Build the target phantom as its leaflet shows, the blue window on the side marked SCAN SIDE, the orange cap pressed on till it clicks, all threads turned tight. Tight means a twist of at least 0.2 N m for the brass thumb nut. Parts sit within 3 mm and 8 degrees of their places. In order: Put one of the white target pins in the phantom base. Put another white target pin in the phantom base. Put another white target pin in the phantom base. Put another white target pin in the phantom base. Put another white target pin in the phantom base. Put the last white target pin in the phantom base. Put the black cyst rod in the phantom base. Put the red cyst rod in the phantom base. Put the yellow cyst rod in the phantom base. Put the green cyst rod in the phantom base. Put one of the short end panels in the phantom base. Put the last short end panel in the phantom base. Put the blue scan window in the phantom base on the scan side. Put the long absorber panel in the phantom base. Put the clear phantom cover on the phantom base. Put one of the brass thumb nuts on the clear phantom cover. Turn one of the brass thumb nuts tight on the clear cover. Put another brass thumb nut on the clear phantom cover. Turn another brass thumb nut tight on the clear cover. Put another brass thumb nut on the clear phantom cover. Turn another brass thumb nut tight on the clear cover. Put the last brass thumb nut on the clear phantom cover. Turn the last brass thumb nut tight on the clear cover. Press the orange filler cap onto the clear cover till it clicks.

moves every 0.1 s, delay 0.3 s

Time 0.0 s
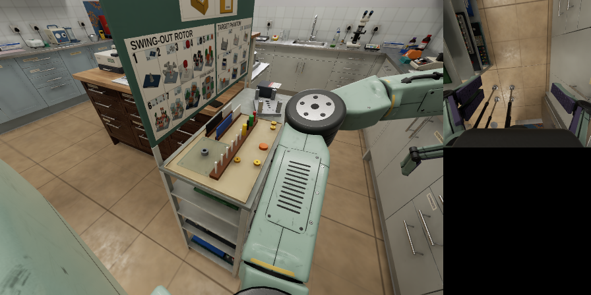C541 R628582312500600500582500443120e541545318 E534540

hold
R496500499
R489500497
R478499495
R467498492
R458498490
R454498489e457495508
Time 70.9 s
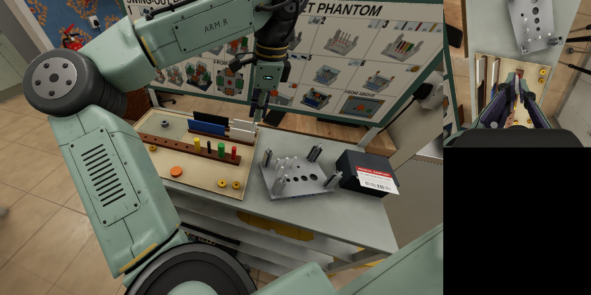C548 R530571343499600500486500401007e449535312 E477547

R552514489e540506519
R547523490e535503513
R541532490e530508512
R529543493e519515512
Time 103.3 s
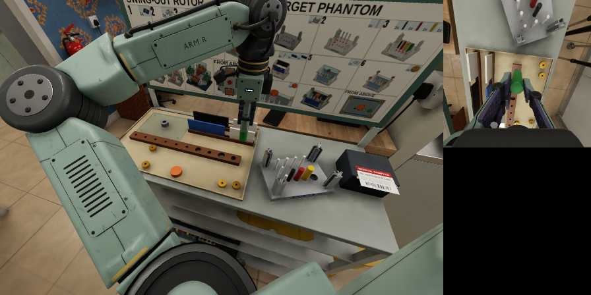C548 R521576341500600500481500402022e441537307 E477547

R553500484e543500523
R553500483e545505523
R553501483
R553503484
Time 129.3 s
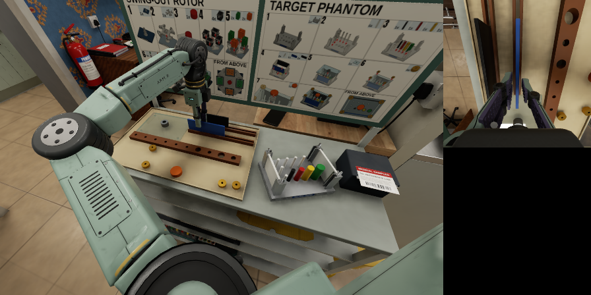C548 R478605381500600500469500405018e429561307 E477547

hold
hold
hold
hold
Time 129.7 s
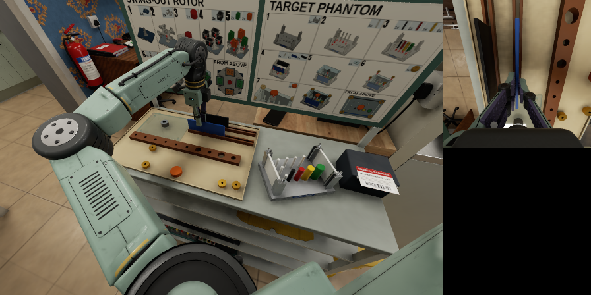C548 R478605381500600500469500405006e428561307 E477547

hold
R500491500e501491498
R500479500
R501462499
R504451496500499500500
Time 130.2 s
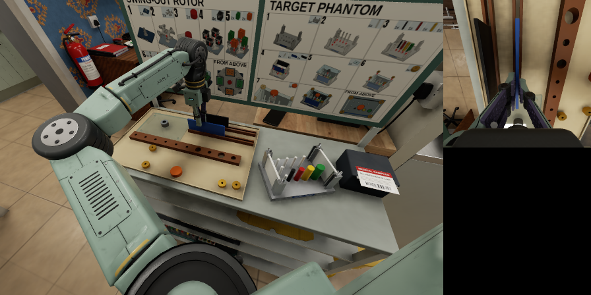C548 R478605381500600500469500405005e429560307 E477547

R510446491500498500500e511472499
R518450485500497500500e511471497
R527461476500496500500e508477496
R534473469500495500500e506482496
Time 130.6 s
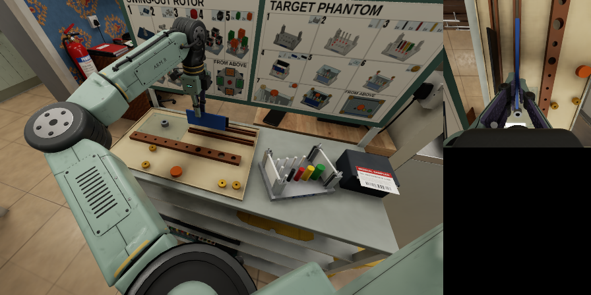C548 R478591380500600500470500405005e431554307 E477547

R540485464499494500500e504485495
R542495463499493500500e504488496
R543500462499493499500e505490498
R543500461499493499500e507490500
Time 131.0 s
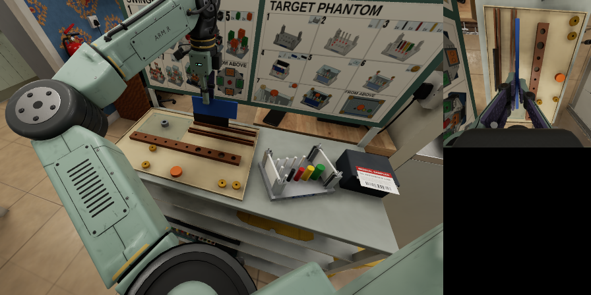C548 R489573370500600501475501403005e434543305 E477547

R544500461499493499500e510488501
R544501461500493499500e513489504
R544501461500492499500e516499512
R543500462499493499500e519501516
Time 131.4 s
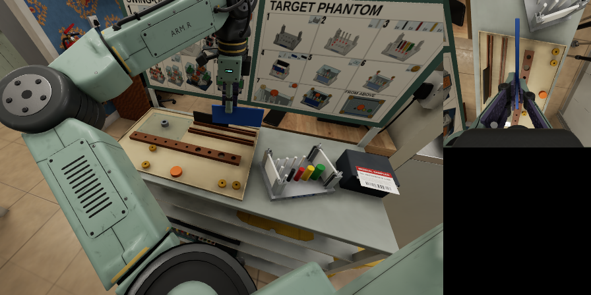C548 R509572352499600500487500401005e438537304 E477547

R543501462499493499500e523504520
R544501461499493500500e527501520
R543503461499493500500e531504522
R542505463500493499500e533501519
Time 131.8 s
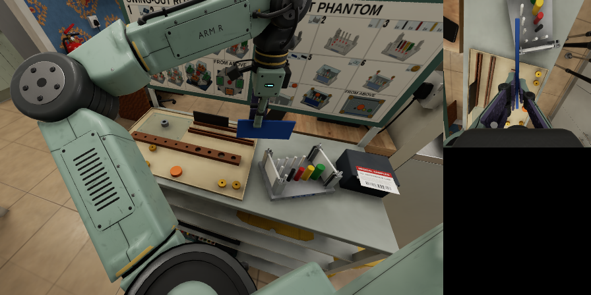C548 R527572336500600501497501400005e446536310 E477547

R540511465500494499500e534507520
R535515469499494499500e532506517
R523518479499496499500
R510517492
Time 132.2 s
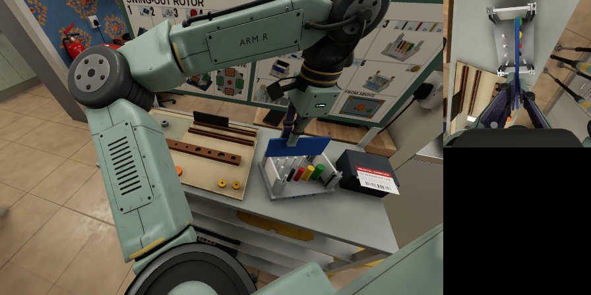C548 R543573321499600501507501400005e457536316 E477547

R502515498
R500509500
R500505500
hold
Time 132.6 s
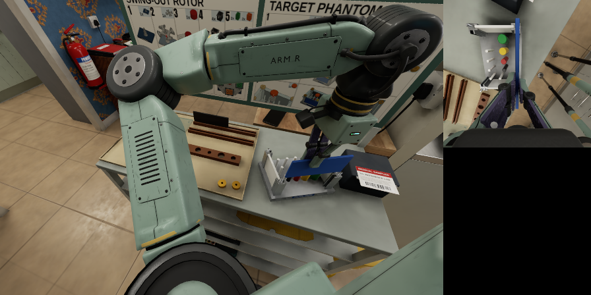C548 R554581312500600500512500401005e466539322 E477547

hold
hold
R500500500
hold
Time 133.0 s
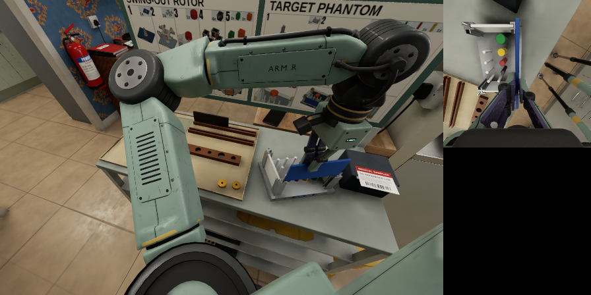C548 R554583312500600500512500401005e466539322 E477547

hold
R500504501
R500508501
R500512500
R500514500
R500520500e498506502
R500524500e498507502
R500526500e498509503
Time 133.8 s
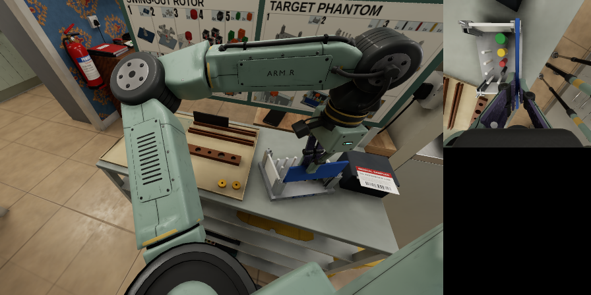C548 R554586312500600500512500401005e465541323 E477547

R500525500
R500519500
R500512500
R500505500
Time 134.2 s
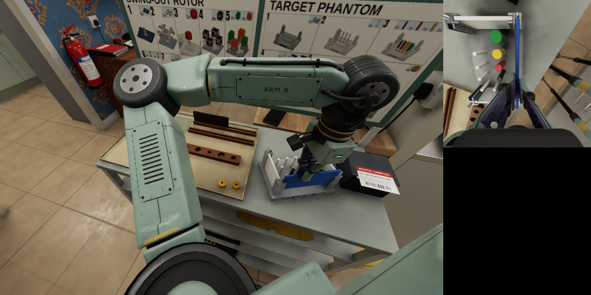C548 R554597312500600500512500401005e465545324 E477547

R500502500
hold
hold
R500502500500500500510
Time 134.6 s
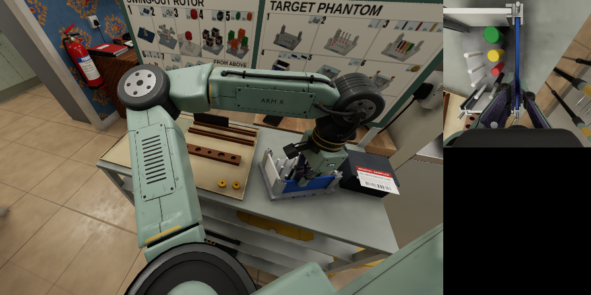C548 R554601312500600500512500401005e465546325 E477547

R500502500500500500506
hold
hold
R500495500
R500486500
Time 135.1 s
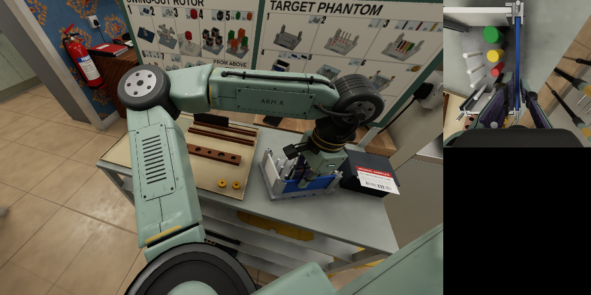C548 R554602312500600500512500401012e465547325 E477547

R497474503
R492461509500501500500e493486491
R484458518500503500506e487489490
R475464528500504500500e481497491
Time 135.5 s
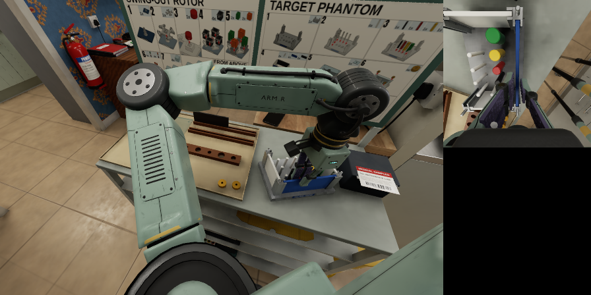C548 R554598312500600500512500401012e465546325 E477547

R469476536500505500500e477506493
R465485540500506501500e477511494
R463491541500507501500e477513494
R462496543500507501500e476504488
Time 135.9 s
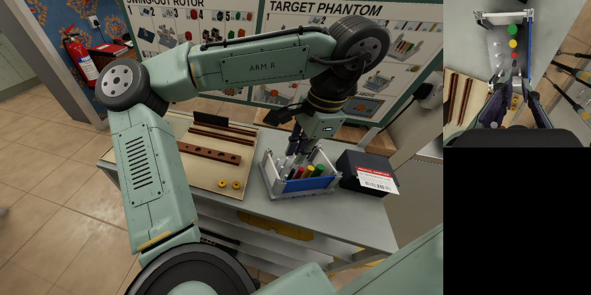C548 R546582321501600500508500400018e459542321 E477547

R462499543500506501500e477498485
R462500543501506501500e481503489
R462500543501507500500e485506493
R462502543500507500500e488497490
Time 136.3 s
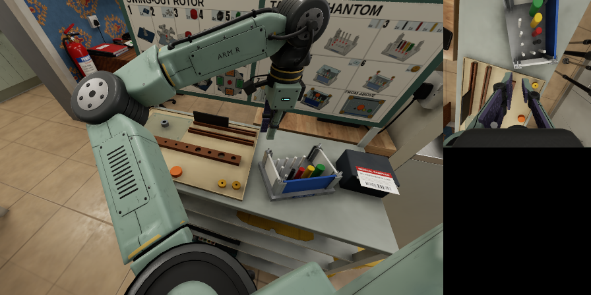C548 R528578341500600499497499400018e446546316 E477547

R462502543501506501500e490497491
R462502542501506501500e494502496
R463504543501507500500e496507500
R463506543501507500500e499509503
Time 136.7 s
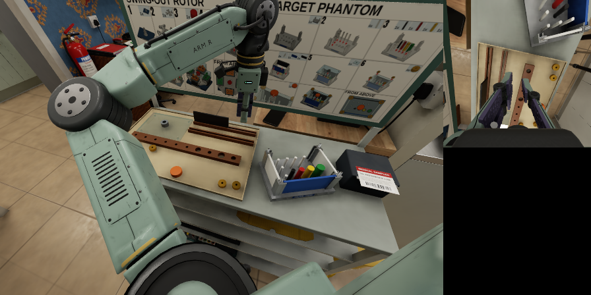C548 R514578357500600499488499401018e442547313 E477547

R464509541501506501500e501509505
R464513542501506501500e503509506
R465519540501506501500e504505505
R468527536501506500500e503504504
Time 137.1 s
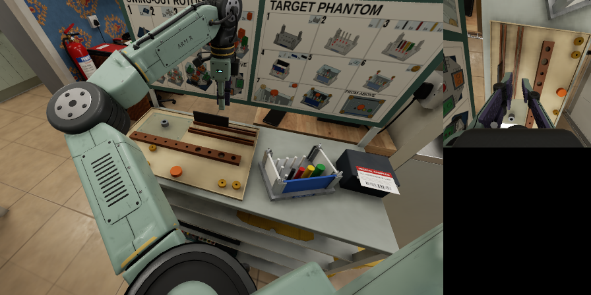C548 R498580375501600499479499402018e440549313 E477547

R477528527501504500500e501507504
R487527516501502501500e499510503
R496521507
R500513502
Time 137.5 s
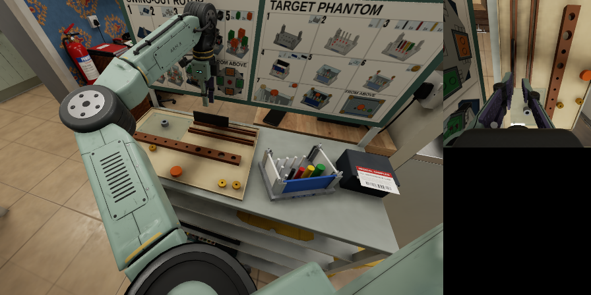C548 R483590392501600499470499404018e442553316 E477547

R501507500501500500500
R500504500
R500502500
hold
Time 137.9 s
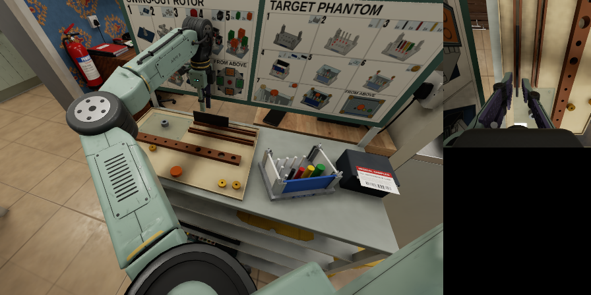C548 R482596394500600500470500405018e441556316 E477547

hold
hold
R500508500
R500516500
R500519501
